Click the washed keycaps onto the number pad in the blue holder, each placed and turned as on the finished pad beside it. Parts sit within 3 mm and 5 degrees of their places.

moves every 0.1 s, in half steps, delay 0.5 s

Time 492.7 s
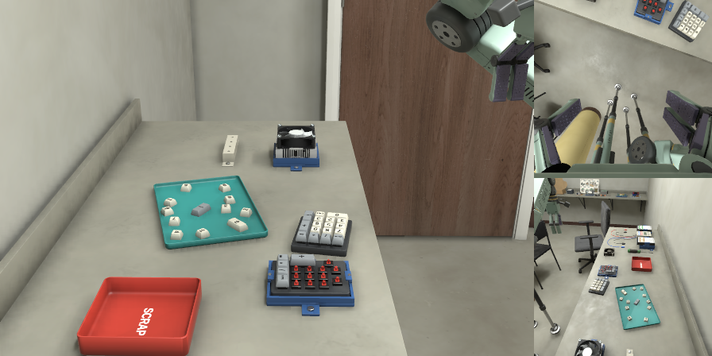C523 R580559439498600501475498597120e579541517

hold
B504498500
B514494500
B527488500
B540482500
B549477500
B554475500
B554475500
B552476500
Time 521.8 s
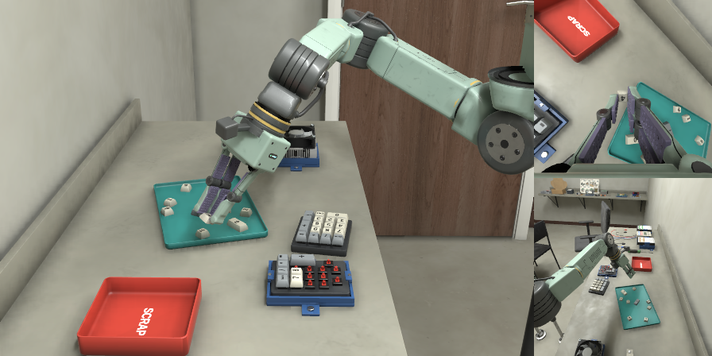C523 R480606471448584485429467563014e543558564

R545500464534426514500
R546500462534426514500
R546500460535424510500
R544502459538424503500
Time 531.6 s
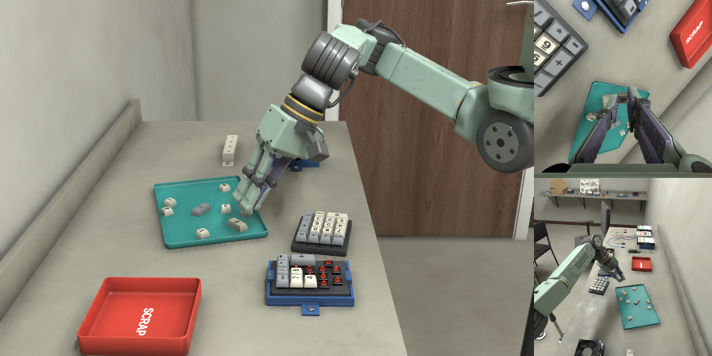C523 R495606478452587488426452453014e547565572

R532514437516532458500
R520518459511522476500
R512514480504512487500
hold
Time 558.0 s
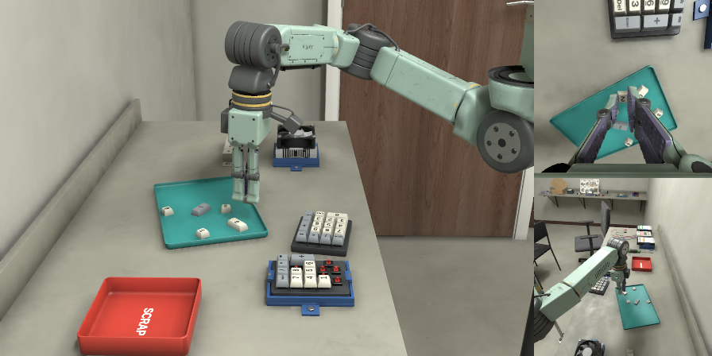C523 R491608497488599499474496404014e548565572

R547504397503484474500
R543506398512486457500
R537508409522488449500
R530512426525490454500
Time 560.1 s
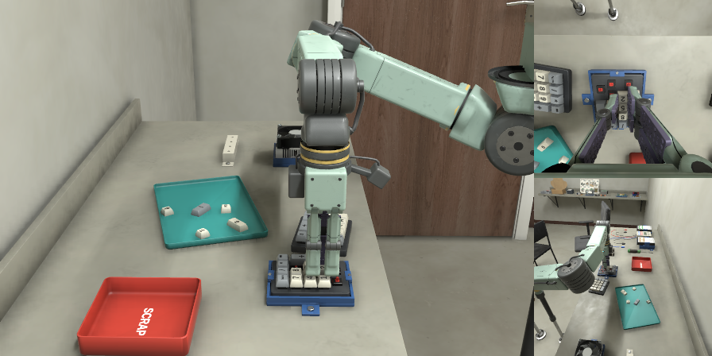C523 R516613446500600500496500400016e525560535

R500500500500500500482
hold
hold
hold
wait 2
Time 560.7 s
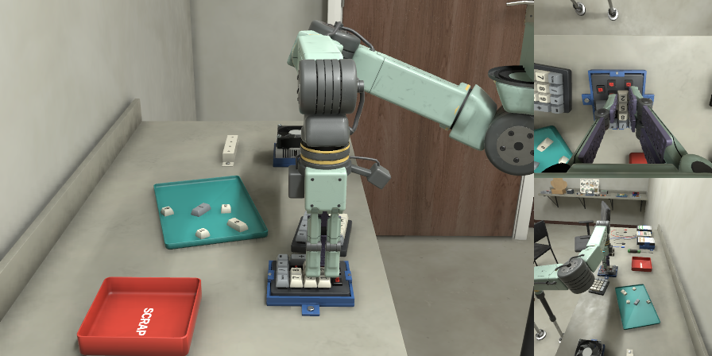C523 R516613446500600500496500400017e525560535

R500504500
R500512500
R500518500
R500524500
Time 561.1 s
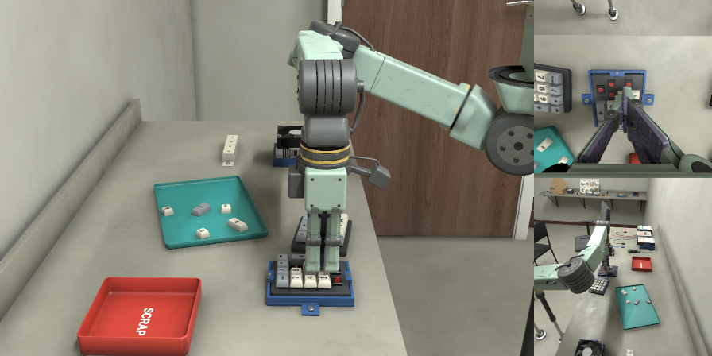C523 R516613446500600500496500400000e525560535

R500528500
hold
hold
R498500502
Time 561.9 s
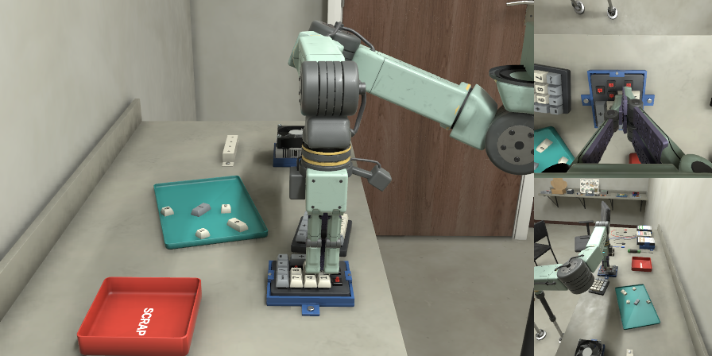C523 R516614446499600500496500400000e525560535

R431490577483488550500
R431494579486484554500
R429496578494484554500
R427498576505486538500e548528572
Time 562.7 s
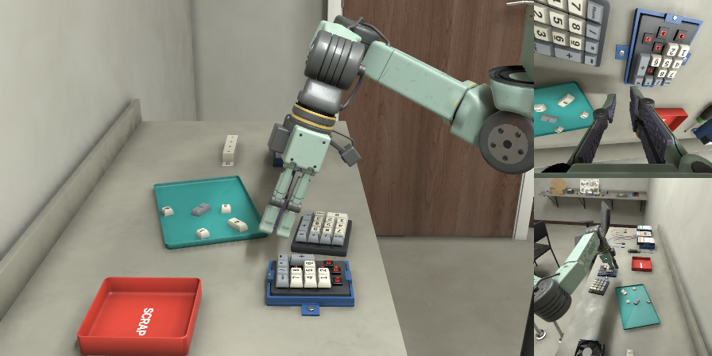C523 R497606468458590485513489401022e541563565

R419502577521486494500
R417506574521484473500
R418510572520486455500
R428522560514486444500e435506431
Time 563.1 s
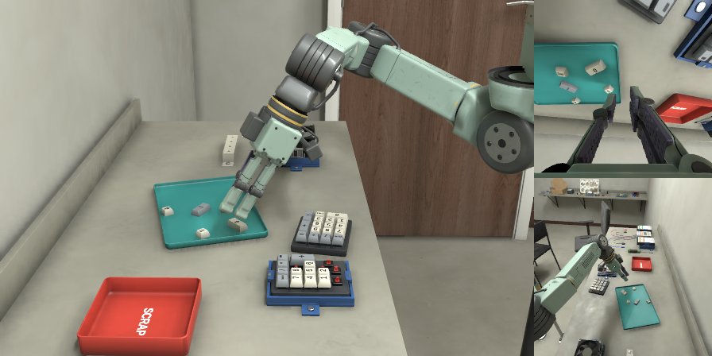C523 R481606485449585490524503403022e548566573

R445532543508488443500e429518420
R465536526504490456500
R482532511503492474500
R495520503502496488500
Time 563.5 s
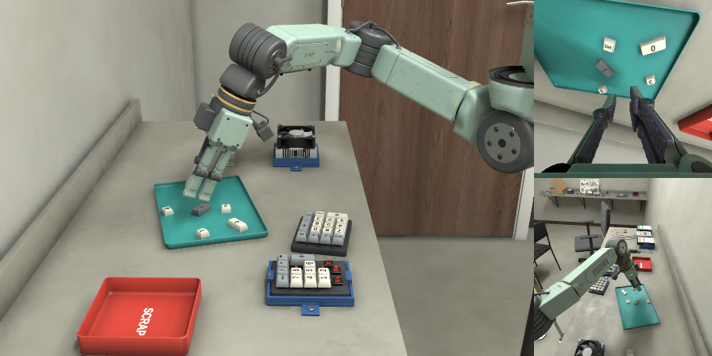C523 R463607502466594498536511407022e544566569

hold
hold
hold
R498500500
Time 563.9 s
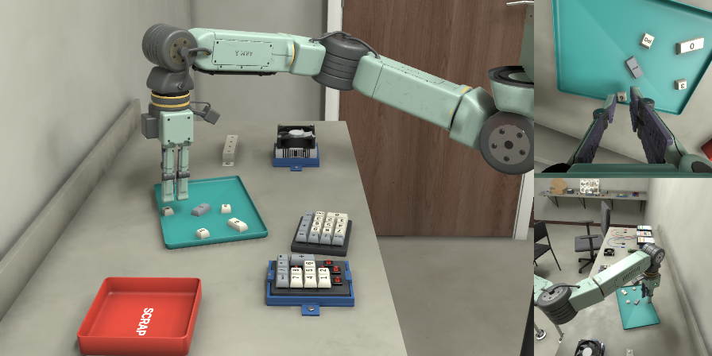C523 R455614508498600499545500411022e532570555

hold
hold
hold
R500510500
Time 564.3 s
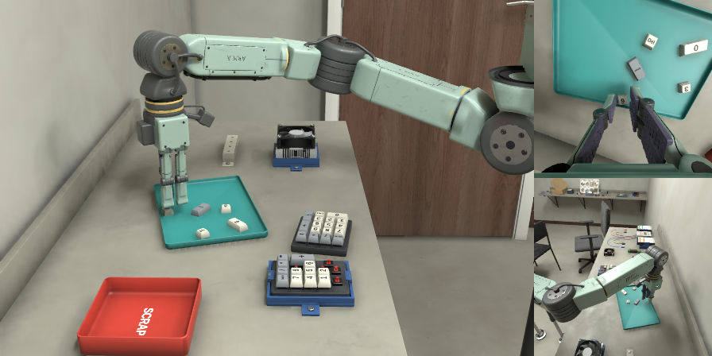C523 R455615508500600500545500411022e531570555

R498520500
R498522502
R500514500
R500506500
hold
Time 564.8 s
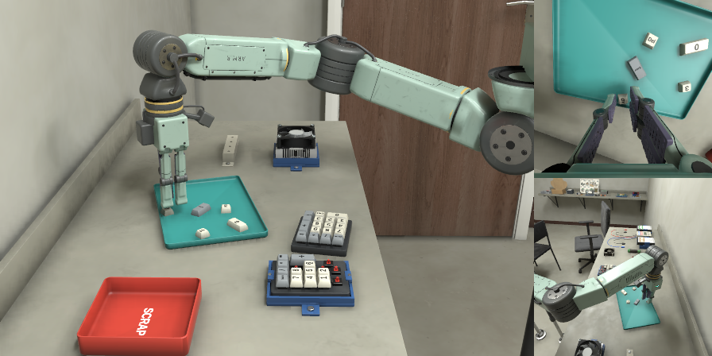C523 R455615508500600500545500411022e531570555

hold
R500500500500500500488
hold
hold
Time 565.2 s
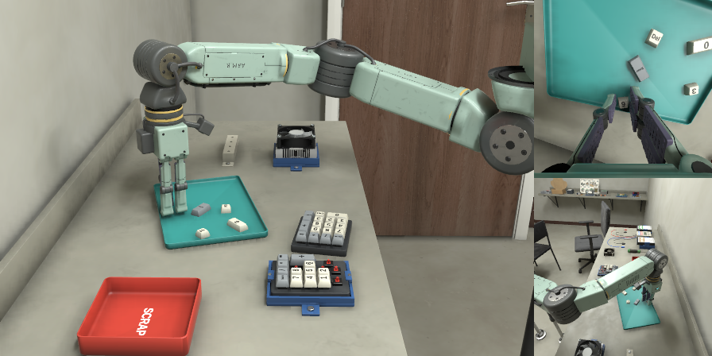C523 R455619508500600500545500411022e531572555

hold
hold
hold
hold
hold
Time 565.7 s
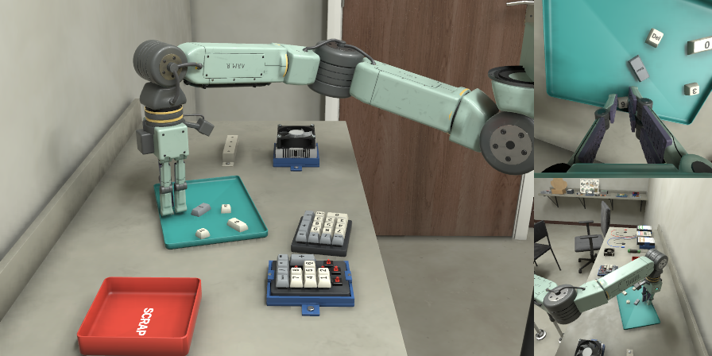C523 R455619508500600500545500411015e531572555

R500482500
R502466498500502502500
R512456490500516512500
R522458482498534524500
R533464474489550541500
R543472465480560553500
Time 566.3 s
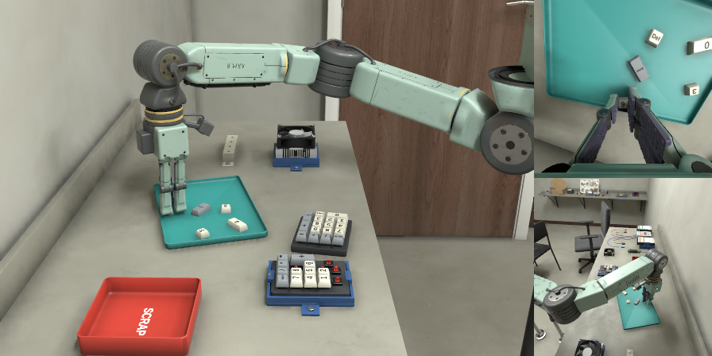C523 R455619508500600500545500411014e531571555

R548482458470568555500
R549488456460572550500e553504554
R547494456454574530500
R545500453448574509500
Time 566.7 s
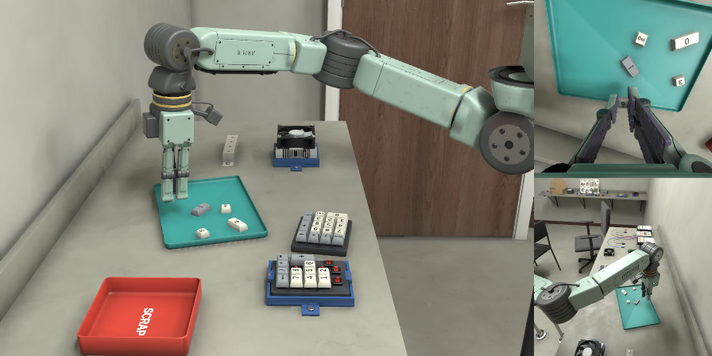C523 R457610506487599500529504404014e538566562

R543500453446574496500
R541502455447572490500
R543502455448572486500
R543500453446574486500
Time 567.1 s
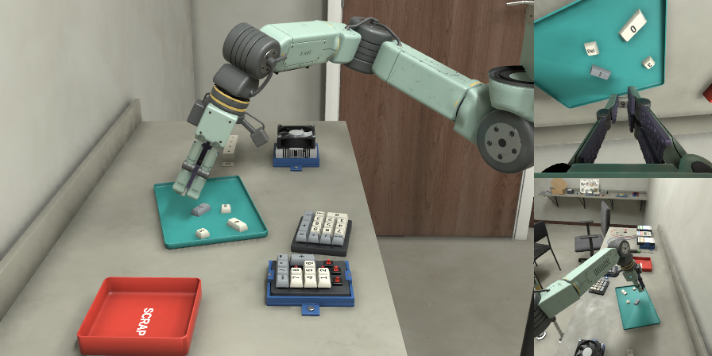C523 R468606497449586496480484403014e549565574

R543500453448574486500
R541500455450572485500
R543500453450572483500
R543502455450572483500e477514480
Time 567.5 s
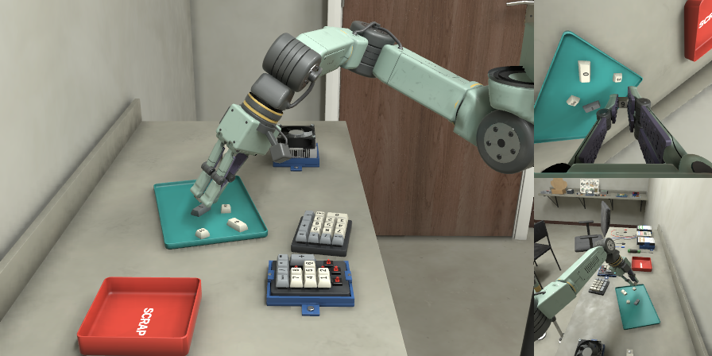C523 R476606487447584492435453440014e547567572

R543500453450574483500
R541500455451574481500
R541500453454574475500
R541502453457576470500
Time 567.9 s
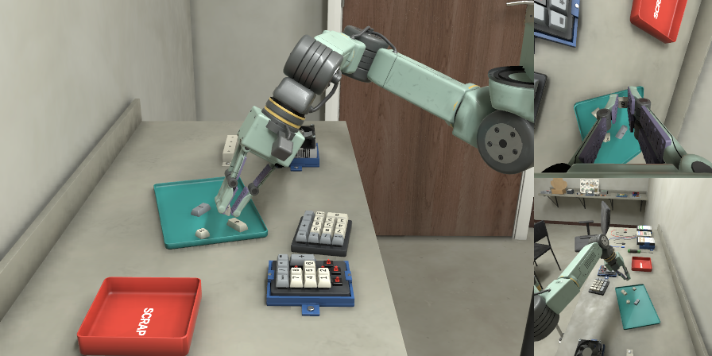C523 R485606477449585487414449501014e543568569

R539504452469580458500
R535506452484582444500
R528510456499572439500
R524512460511564441500
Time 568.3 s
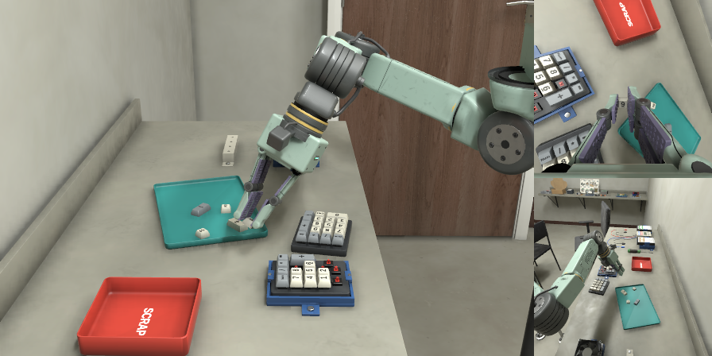C523 R494606466452586483426471561014e537570564

R517514475514548458500
R511514484511534476500e482502456
R503510492504520491500
hold
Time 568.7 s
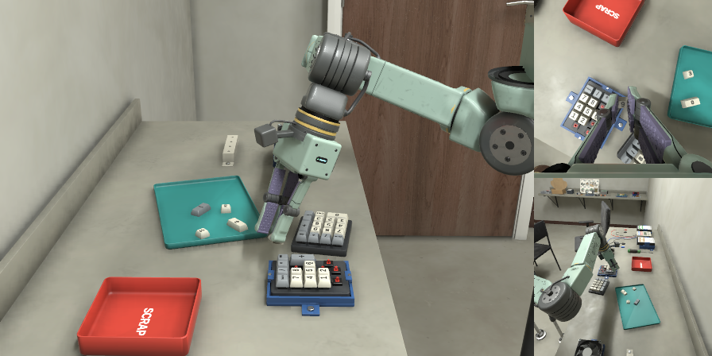C523 R502607456474596488470503595014e528567548

R500502500500500500500
hold
hold
hold
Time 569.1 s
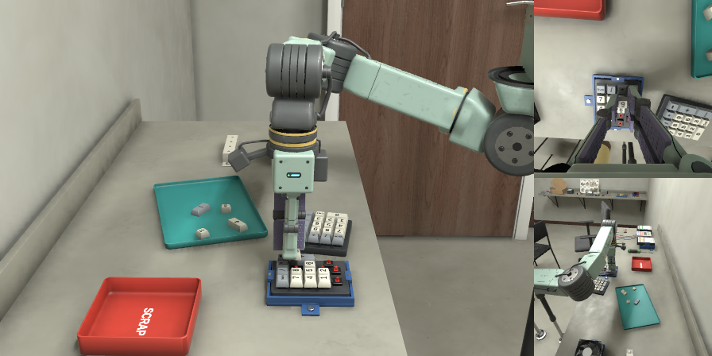C523 R505610451500600500503500600014e524566537

R500506502
R502514500
R502514500
R500510500500500500510
R500504500500500500504
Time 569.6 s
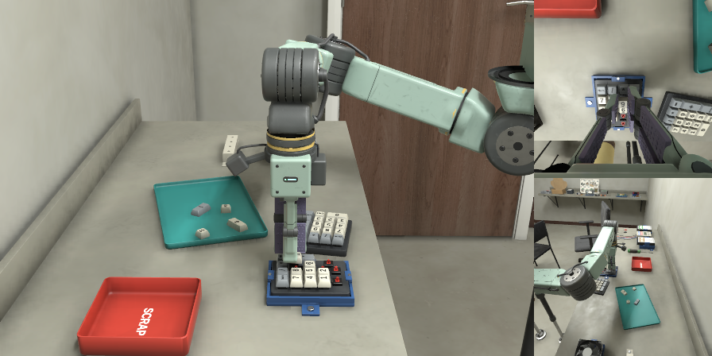C523 R505610451500600500504500600014e524566537

hold
hold
hold
hold
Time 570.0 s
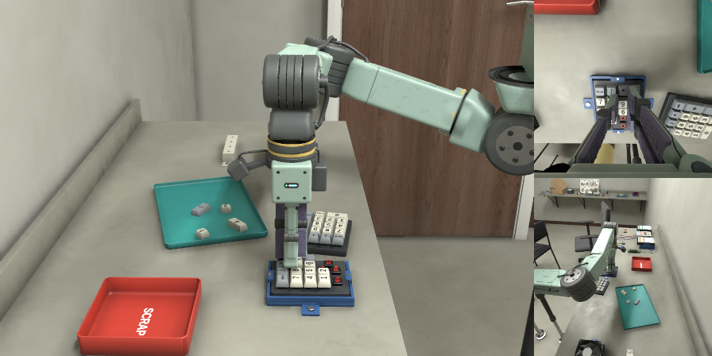C523 R505613451500600500504500600015e524567538

R500500500500500500491
R500500500500500500491
R500500500500500500485
hold
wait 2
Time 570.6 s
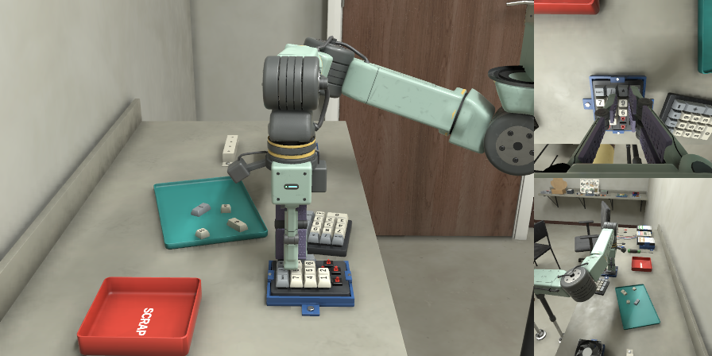C523 R506613451500600500504500600017e523567538

R500504500
R500512500
R500518500
R498524500
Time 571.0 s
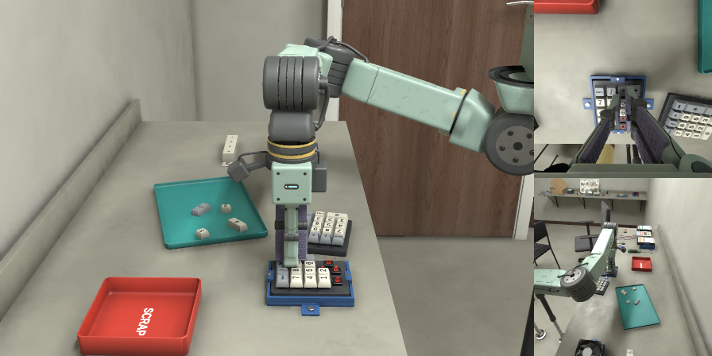C523 R506613451500600500504500600000e523567538

R498528500
hold
hold
R498500502
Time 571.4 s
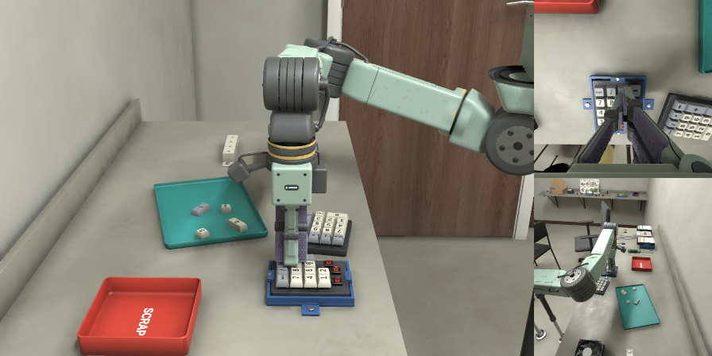C523 R506613451500600500504500600000e523567538

R493476507500498500516
R475462526496492509500
R457464547490482521500
R441480565487472538500
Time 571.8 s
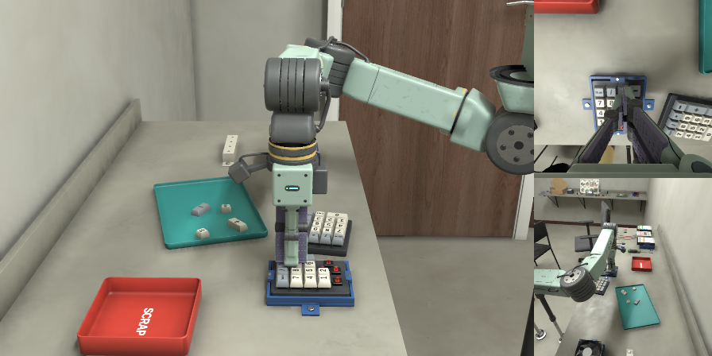C523 R506613451499600500504500600000e523567538

R434490573488466553500
R433494577497460558500
R431496575507458548500
R424504571520456512500e520522534
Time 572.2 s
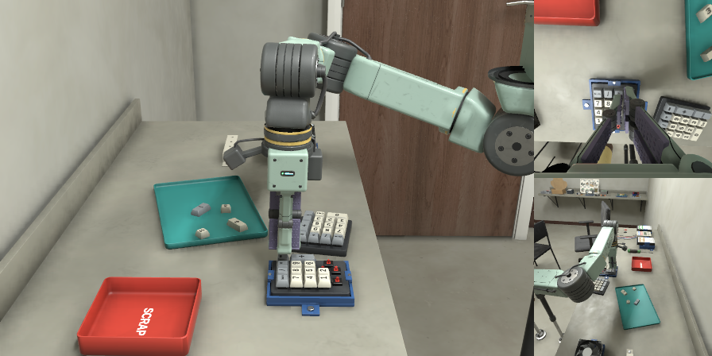C523 R501608456492600497497503600010e526565544

R421512567531458473500
R429526556531460451500
R446534541524466447500
R467536524514476458500
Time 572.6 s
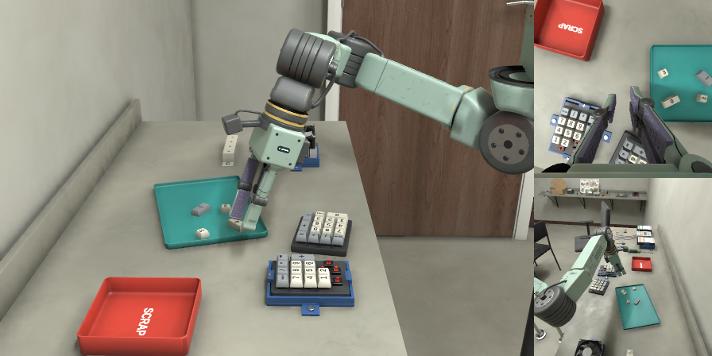C523 R487606472458590488468498595022e538570564

R486530512507484475500e479504468
R495518503504490489500e493494484
hold
hold
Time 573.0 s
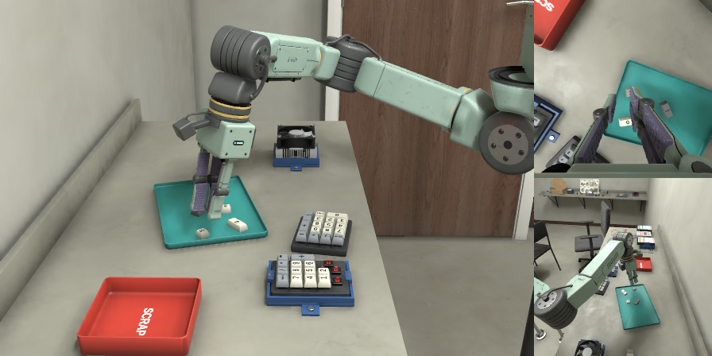C523 R472611485488599497441495581022e532571557

hold
hold
hold
hold
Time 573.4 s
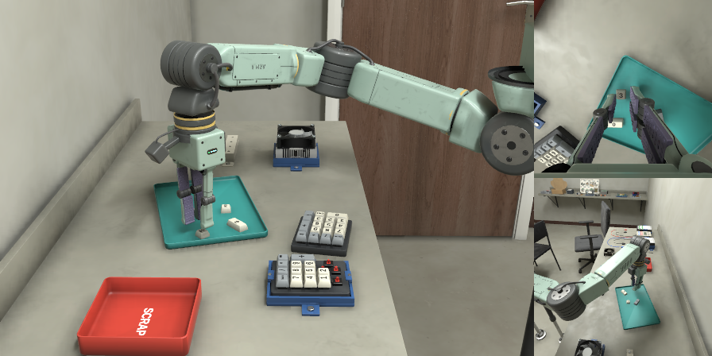C523 R470615487500600500434500575022e529571552

R500510500
R500520498
R500520498500498500500
R500514500
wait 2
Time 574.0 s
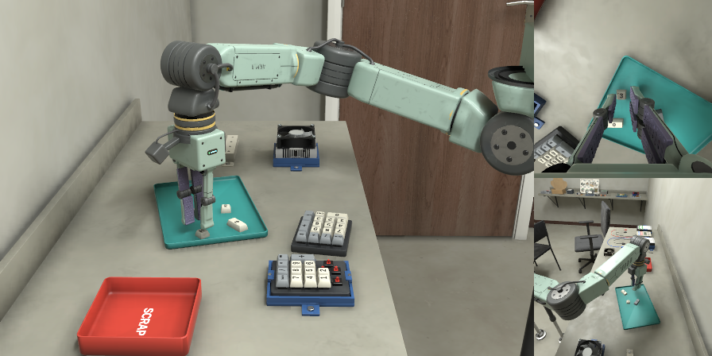C523 R470616486500600500434500576022e529571552

R500500500500500500488
hold
hold
hold
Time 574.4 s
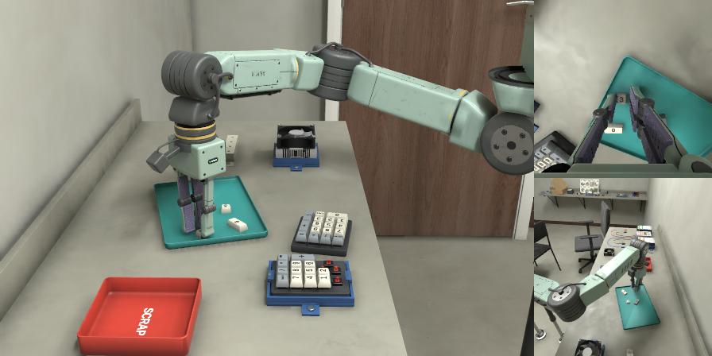C523 R470619486500600500434500575022e529573553

hold
hold
hold
hold
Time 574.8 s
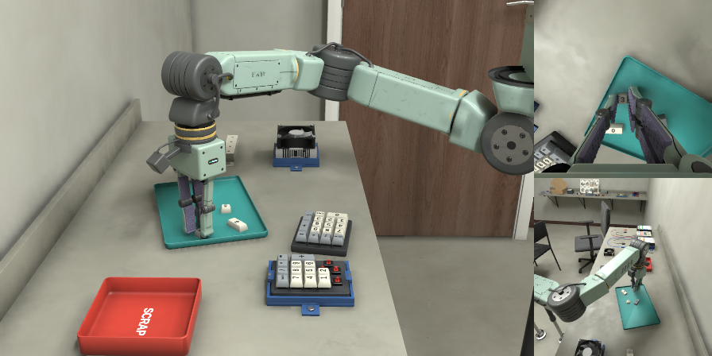C523 R470619486500600500434500575014e529573553

R502478498
R507458495500502502500
R528446479496510511500
R555450463492518523500
R581462448485528538500
R599480437475536546500e544486557
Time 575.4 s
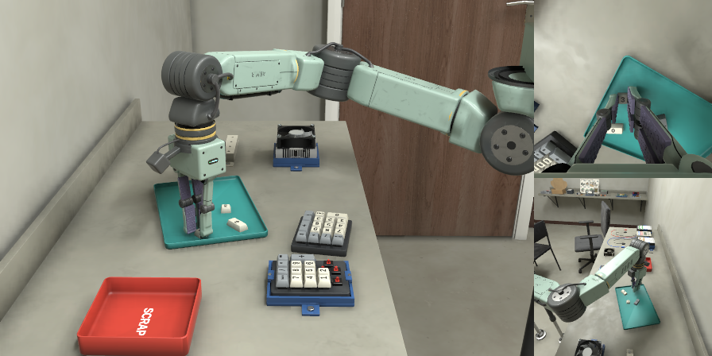C523 R470619486500600500434500575014e529572553

R606492432466540541500e536496545
R606498430463542526500e519494520
R598502429477544490500e481482468
R588504429492544456500
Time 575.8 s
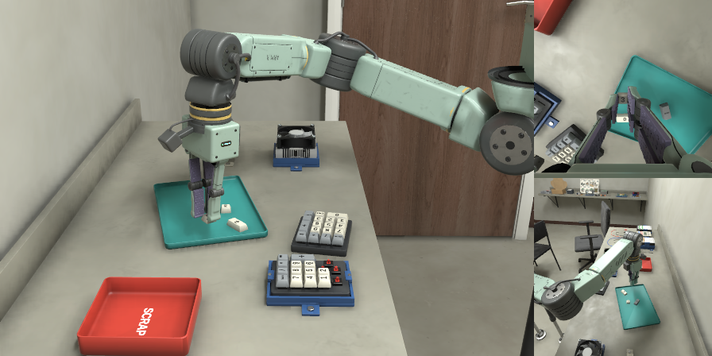C523 R478608481487599497442495581014e535566558

R575508432507540442500
R561512444516532446500
R542516461515524460500
R527518476510518477500
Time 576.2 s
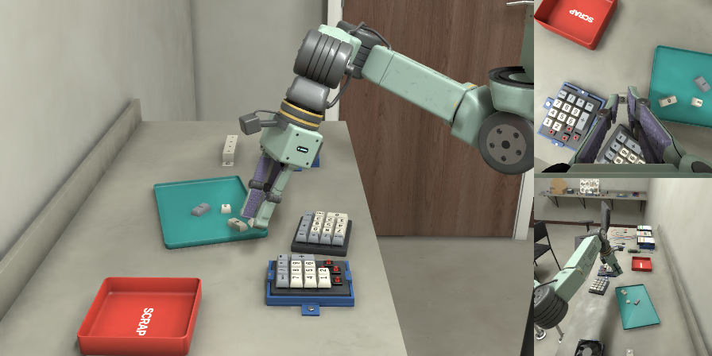C523 R500606466460590485469502595014e538563561

R512512488506510491500
hold
R500500500
hold
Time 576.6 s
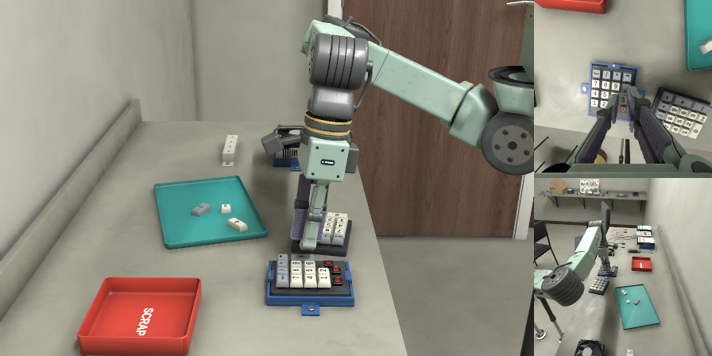C523 R515608453493600496498503600014e528559542

hold
hold
R500506500
R500514500
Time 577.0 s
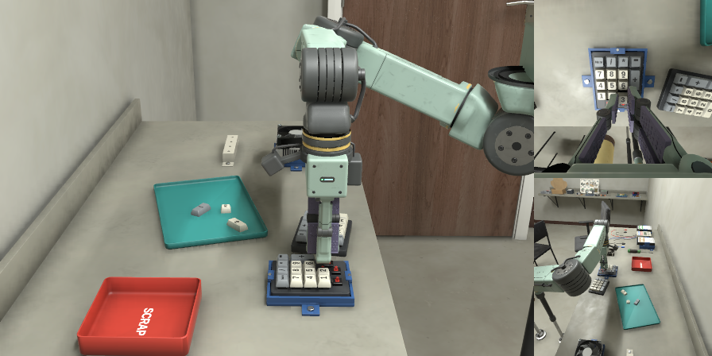C523 R517610450500600500504500600014e527558539

R500514500
R500510500500500500510
R500504500500500500504
hold
hold
